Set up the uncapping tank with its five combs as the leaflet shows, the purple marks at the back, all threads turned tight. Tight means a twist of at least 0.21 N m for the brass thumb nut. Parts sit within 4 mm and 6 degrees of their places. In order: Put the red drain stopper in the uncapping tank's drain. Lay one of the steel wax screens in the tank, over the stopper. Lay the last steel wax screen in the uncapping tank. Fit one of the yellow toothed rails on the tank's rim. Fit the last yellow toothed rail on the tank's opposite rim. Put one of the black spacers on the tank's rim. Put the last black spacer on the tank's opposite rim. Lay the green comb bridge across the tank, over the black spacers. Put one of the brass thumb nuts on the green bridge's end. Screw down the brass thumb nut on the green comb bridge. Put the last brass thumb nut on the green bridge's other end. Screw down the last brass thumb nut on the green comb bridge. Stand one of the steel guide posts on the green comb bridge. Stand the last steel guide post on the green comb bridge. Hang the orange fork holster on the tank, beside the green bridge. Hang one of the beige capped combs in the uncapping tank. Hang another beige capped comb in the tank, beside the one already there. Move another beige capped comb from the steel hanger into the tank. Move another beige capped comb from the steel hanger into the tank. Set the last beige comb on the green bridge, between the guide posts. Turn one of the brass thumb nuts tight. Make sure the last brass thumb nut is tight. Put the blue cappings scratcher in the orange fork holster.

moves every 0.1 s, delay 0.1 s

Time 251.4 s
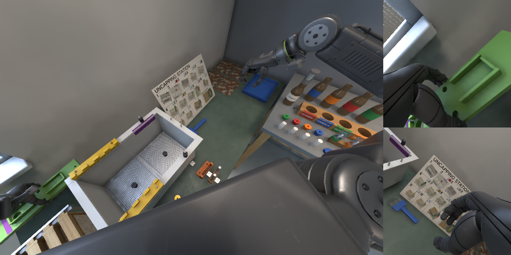C558 R556578350500600500418500558028t512519604i520559605m505559605r492534556l482533550e622549282 L366631260503600497582496442066t513498605i520419606m505419605r492465547l481465543e380522209 E481557

R501476499e500477500 L500476499e500477500
R501477499e500477500 L501477499e500477500
R500478499e500478501 L501477499e500477500
R500477499e500478501 L501476499e500477501
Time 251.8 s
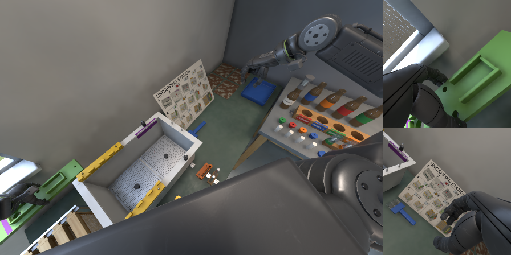C557 R556578350500600500418500558028t512519604i520559605m505559605r492534556l482533550e622549282 L366631260503600497582496442066t513498605i520419606m505419605r492465547l481465543e380522209 E481557

R500477499e500477500 L500476499e500477500
R501477499e500477500 L500476499t502478499i499511501m499513499r499499499e500477500
R501477499e500477500 L500477499e500477500
R501477499e500478500 L500477499e500477501
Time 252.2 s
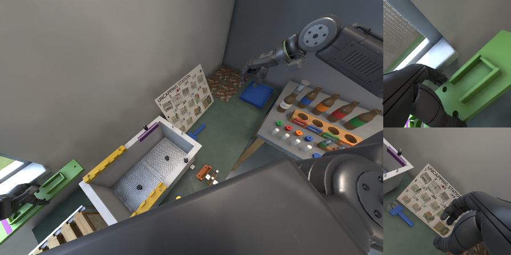C558 R556578350500600500418500558028t512519604i520559605m505559605r492534556l482533550e622549282 L366631260503600497582496442066t513498605i520419606m505419605r491464547l481465543e380522209 E481557

R501478499e500478500 L501477499e500478500
R501477499e500478501 L501476499e500477500
R501476499e500477500 L501475499e500476500
R500475499e500475500 L500475499t499478498e500475501
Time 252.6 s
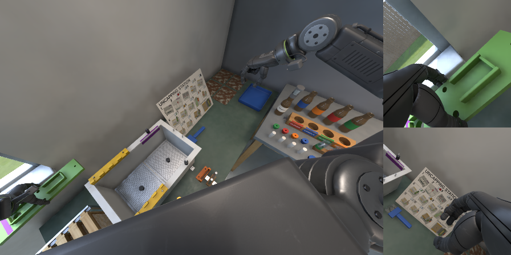C558 R556578350500600500418500558028t512519604i520559605m505559605r492534556l482533550e622549282 L366631260503600497582496442066t514498605i520419606m505419605r491464547l481465543e380522208 E481557

R500477498e500475500 L500476499e500476500
R500477498e500477500 L500476499e500477500
R501477499e500478500 L501476499e500477500
R501476499e500477501 L501475499e500476500
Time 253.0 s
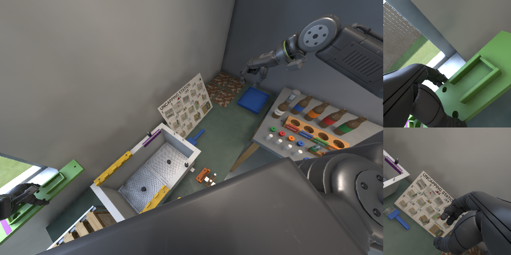C558 R556578350500600500418500558028t512519604i520559605m505559605r492534556l482533550e622549282 L366631260503600497582496442066t513498604i520419606m505419605r491464547l481465543e380522209 E481557

R501476499e500476500 L501475499e500476500
R501478499e500476500 L501478499e499479500
R501482499e500477499 L500482499e497483500
R500488499e500484500 L500488499
